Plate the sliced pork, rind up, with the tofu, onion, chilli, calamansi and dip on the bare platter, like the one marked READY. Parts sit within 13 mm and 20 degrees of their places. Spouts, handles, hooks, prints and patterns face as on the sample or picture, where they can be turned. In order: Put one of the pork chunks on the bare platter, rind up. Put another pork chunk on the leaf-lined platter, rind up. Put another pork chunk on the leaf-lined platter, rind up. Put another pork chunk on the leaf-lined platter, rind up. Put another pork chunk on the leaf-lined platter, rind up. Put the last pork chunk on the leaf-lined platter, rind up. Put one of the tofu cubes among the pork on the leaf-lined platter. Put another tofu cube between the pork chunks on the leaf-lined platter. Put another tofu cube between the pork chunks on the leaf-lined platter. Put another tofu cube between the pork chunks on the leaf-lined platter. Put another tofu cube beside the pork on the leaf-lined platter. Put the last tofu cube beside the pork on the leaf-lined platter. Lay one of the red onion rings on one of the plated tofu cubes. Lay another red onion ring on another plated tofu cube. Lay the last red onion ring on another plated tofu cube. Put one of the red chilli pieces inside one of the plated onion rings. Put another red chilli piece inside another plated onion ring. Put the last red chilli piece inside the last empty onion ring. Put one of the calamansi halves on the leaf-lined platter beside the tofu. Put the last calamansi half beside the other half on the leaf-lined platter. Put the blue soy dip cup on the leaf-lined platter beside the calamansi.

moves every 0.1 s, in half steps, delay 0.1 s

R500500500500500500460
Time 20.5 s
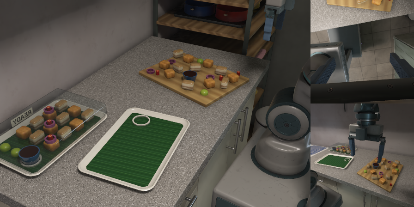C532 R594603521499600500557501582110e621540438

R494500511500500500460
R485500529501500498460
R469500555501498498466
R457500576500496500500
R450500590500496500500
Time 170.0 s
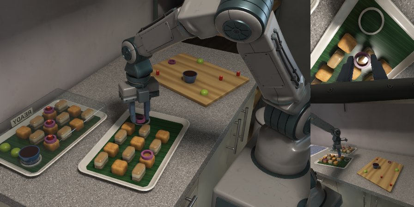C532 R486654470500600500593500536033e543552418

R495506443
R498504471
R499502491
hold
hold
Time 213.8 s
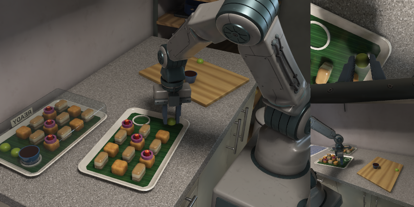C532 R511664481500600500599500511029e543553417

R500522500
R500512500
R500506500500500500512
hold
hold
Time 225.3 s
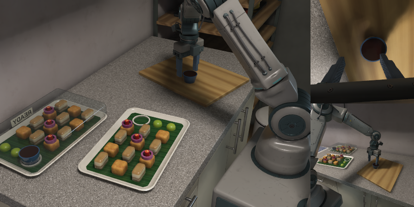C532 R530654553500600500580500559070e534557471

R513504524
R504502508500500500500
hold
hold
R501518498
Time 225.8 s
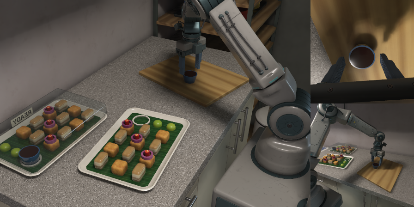C532 R533655558500600500580500559070e533560477

R501536496500500500497
R501538498
R501528498500500500497
R500514500
hold
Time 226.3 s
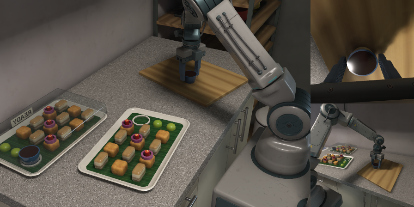C532 R533662557500600500580500559064e532562479

R500500500
R500500500500500500497
hold
R500500500500500500497
hold
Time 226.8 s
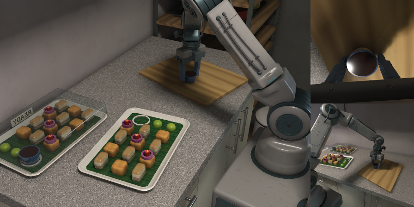C532 R533663557500600500580500559058e532562479

R500500500500500500497
hold
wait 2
R498482495
R490464488
R475450465e507476453
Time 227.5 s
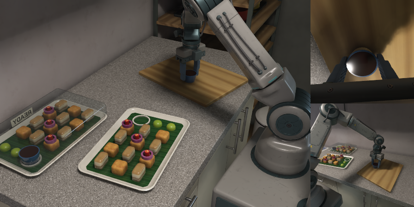C532 R532660557500600500581500559057e532562479

R459450442e505472436
R447458425e507470424
R443470417e509472424
R440482414500500500500e510478427
R438488413e509482431
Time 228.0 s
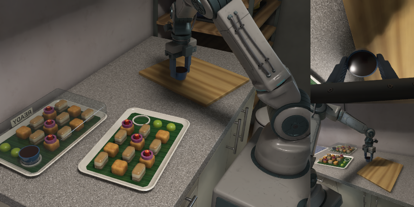C532 R520650540500600500581500559057e534555463

R439494411e507488434
R439498411e506490438
R439500411e507494441
R438498413e506496443
R438500413e506500444
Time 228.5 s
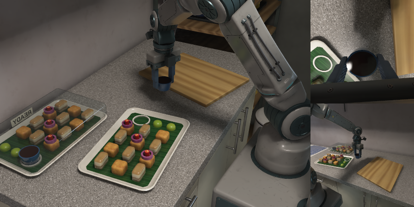C532 R504649517500600500580500559057e536552446

R439504411e502502448
R440508414e499506451
R444508420e498508454
R456512439
R470514459
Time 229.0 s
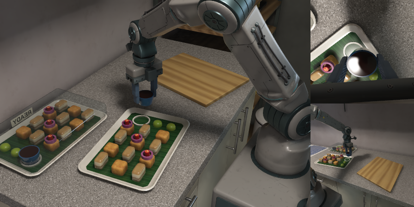C532 R489651495500600500580500559057e536553433

R485510482
hold
hold
hold
R500500500
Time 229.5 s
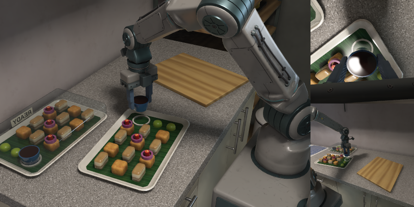C532 R486652492500600500580500559057e535554430

R500502500
R500514500
R500528500
R503544499
R503552499
R503544499
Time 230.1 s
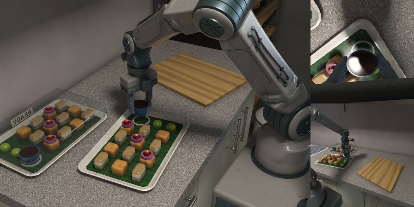C532 R486658492500600500580500559057e532556430

R500528500
R502512501
R500506500502500501511
hold
hold
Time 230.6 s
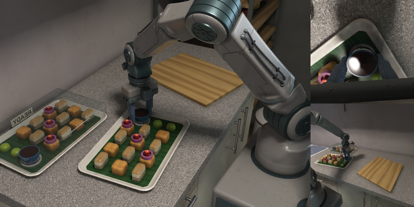C532 R487665492500600500581500559067e529558431

hold
hold
hold
R500482500e507496494
R502462501e517488494
R504434500e532476493
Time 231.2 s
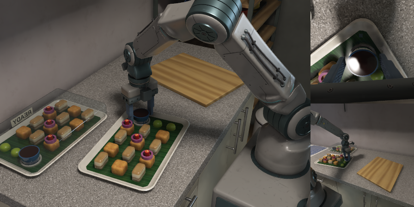C532 R487664491500600501581500559068e530558431

R508414496500500500522e546468491
R515402493e560460492
R528402487e570458494
R547412481e586454493
R563428474e599454496
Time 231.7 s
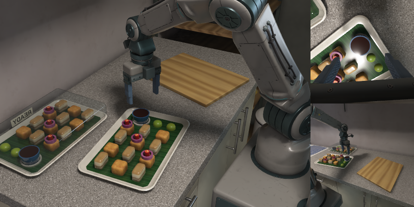C532 R490643490500600501580500559090e543549428

R569458470e599458503
R569482470e597464514
R568496472498500499500e581476500
R573500469e555496456
R577502464e538510425
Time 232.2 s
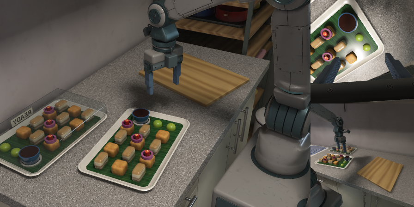C532 R507632483500600500580500559090e568539429

R566504467e530512430
R548506479
R524506492
R508504496
hold
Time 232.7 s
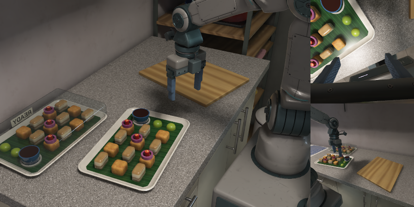C532 R521633476500600500580500559090e575541415

hold
hold
hold
hold
hold
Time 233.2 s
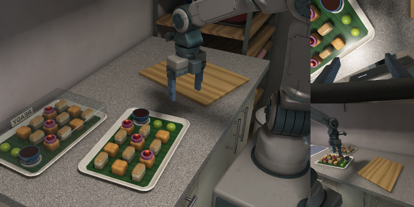C532 R521634476500600500580500559090e575541415

hold
hold
hold
hold
hold
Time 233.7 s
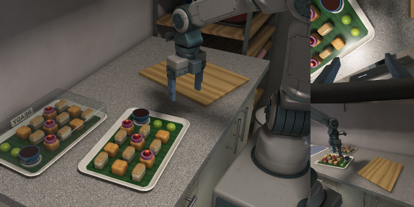C532 R521633476500600500580500559090e574541415

done
